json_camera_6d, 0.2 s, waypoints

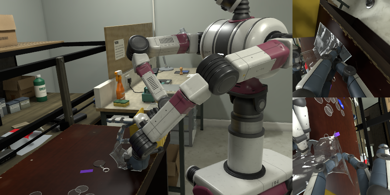R -103 173 1124, -81 58 -2, -58 -81 2, 0, tips 0 -7 146, 23 95 136, 0 8 149, -23 90 138. L -43 275 1071, -14 55 82, 27 82 -50, 0, tips 0 -26 136, 23 -10 155, 0 -34 156, -23 -10 155. Camera 1292, -6 -96 -28
{"right": {"position": [-0.103, 0.173, 1.124], "rotation": [0.003, -0.025, -1.000, -0.580, -0.815, 0.018], "gripper": 0.000, "thumb": [0.000, -0.007, 0.146], "index": [0.023, 0.095, 0.136], "middle": [0.000, 0.008, 0.149], "ring": [-0.023, 0.090, 0.138]}, "left": {"position": [-0.043, 0.275, 1.071], "rotation": [0.953, -0.151, 0.263, 0.269, 0.823, -0.501], "gripper": 0.000, "thumb": [0.000, -0.026, 0.136], "index": [0.023, -0.010, 0.155], "middle": [0.000, -0.034, 0.156], "ring": [-0.023, -0.010, 0.155]}}

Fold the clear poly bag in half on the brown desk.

{"right": {"position": [-0.083, 0.186, 1.123], "rotation": [0.024, -0.007, -1.000, -0.526, -0.851, -0.006], "gripper": 0.000, "thumb": [0.000, -0.001, 0.144], "index": [0.023, 0.096, 0.135], "middle": [0.000, -0.003, 0.144], "ring": [-0.023, 0.091, 0.138]}, "left": {"position": [-0.042, 0.277, 1.072], "rotation": [0.953, -0.154, 0.262, 0.270, 0.822, -0.502], "gripper": 0.000, "thumb": [0.000, -0.036, 0.130], "index": [0.023, -0.009, 0.155], "middle": [0.000, -0.015, 0.156], "ring": [-0.023, -0.009, 0.155]}}
